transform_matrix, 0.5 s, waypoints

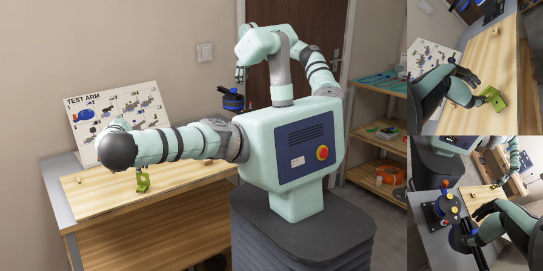R 532 -196 277, 8 -14 -99, -43 89 -16, 44, tips 12 11 104, 18 68 106, 3 68 106. L 356 368 97, 1 0 -100, -70 71 -1, 26, tips 13 -20 104, 20 -58 105, 5 -58 105. Base. Camera -697 695 692, 80 -44 -41, -50 -86 -5
right matrix: -0.898 -0.432 0.078 0.532 -0.439 0.887 -0.141 -0.196 -0.008 -0.160 -0.987 0.277; gripper: 0.044; thumb: 0.012 0.011 0.104; index: 0.018 0.068 0.106; middle: 0.003 0.068 0.106
left matrix: -0.713 -0.702 0.005 0.356 -0.702 0.713 -0.002 0.368 -0.002 -0.005 -1.000 0.097; gripper: 0.026; thumb: 0.013 -0.020 0.104; index: 0.020 -0.058 0.105; middle: 0.005 -0.058 0.105
base: 0.000 0.000 0.000

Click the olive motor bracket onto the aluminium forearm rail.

right matrix: -0.255 -0.959 0.122 0.490 -0.967 0.252 -0.035 -0.229 0.003 -0.127 -0.992 0.287; gripper: 0.045; thumb: 0.013 0.011 0.104; middle: 0.003 0.068 0.105
left matrix: -0.703 -0.711 0.003 0.355 -0.711 0.703 -0.002 0.368 0.000 -0.004 -1.000 0.098; gripper: 0.025; middle: 0.005 -0.059 0.105
